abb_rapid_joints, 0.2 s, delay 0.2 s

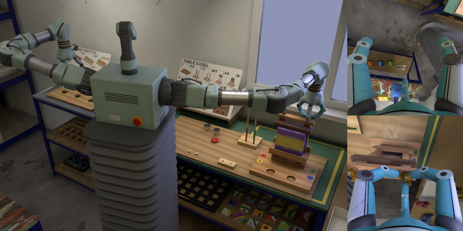R joints 70 86 -58 59 -141 124 -122, 327 -734 316, 0 0 -100, -62 -78 0, 28, tips 0 -23 133, 18 10 133, -19 11 133. L joints 37 113 -19 126 -102 117 -75, 243 459 441, 0 0 -100, 48 -88 0, 142, tips 0 82 147, 71 -41 147, -71 -41 147. Torso joints 468. Base. Camera -1136 -600 1131, 81 29 -50, 32 -95 -3
T_ROB_R: MoveAbsJ [70.0,85.9,-57.8,59.3,-140.6,123.6,-122.1], vmax, fine, tool0;
T_ROB_R: g_MoveTo 28.2;
T_ROB_R: Set_thumb [0.0,-23.1,133.0];
T_ROB_R: Set_index [18.4,10.5,132.8];
T_ROB_R: Set_middle [-19.2,10.8,132.5];
T_ROB_L: MoveAbsJ [37.4,113.1,-18.6,125.6,-102.2,117.4,-75.1], vmax, fine, tool0;
T_ROB_L: g_MoveTo 142.1;
T_ROB_L: Set_thumb [0.0,82.0,146.6];
T_ROB_L: Set_index [71.1,-41.0,146.5];
T_ROB_L: Set_middle [-71.1,-41.0,146.6];
Set_torso [468.0];
Set_base [0.0,0.0,0.0];

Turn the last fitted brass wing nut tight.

T_ROB_R: MoveAbsJ [70.0,86.0,-57.9,59.3,-140.4,123.5,-125.1], vmax, fine, tool0;
T_ROB_R: g_MoveTo 18.8;
T_ROB_R: Set_thumb [0.0,-24.5,133.0];
T_ROB_R: Set_index [10.3,5.8,132.9];
T_ROB_R: Set_middle [-12.9,7.6,132.6];
